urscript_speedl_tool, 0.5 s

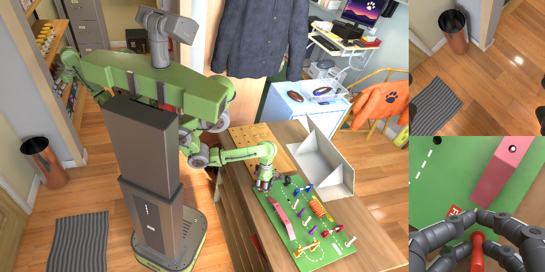R 372 1019 677, 19 97 -15, -62 0 -78, 0, tips 18 -7 146, 18 6 146, -18 12 146, -18 -12 146. L -699 779 1128, -41 87 28, 56 0 83, 126, tips 18 74 147, 18 -74 147, -18 -74 147, -18 74 147. Base. Camera 1093, 4 70 71, 100 -6 0

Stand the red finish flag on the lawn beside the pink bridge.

speedl(in_tool([0.000, 0.000, 0.000, 0.00, 0.00, 0.00]), a=5) # right
rq_move(218) # right
set_thumb([0.000, -0.023, 0.004]) # right
set_index([0.000, 0.027, 0.005]) # right
set_middle([0.000, 0.020, 0.006]) # right
set_ring([0.000, -0.020, 0.006]) # right
speedl(in_tool([0.000, 0.000, 0.000, 0.00, 0.00, 0.00]), a=5) # left
rq_move(0) # left
set_thumb([0.000, 0.000, 0.000]) # left
set_index([0.000, 0.000, 0.000]) # left
set_middle([0.000, 0.000, 0.000]) # left
set_ring([0.000, 0.000, 0.000]) # left
set_base([0.000, 0.000, 0.000])
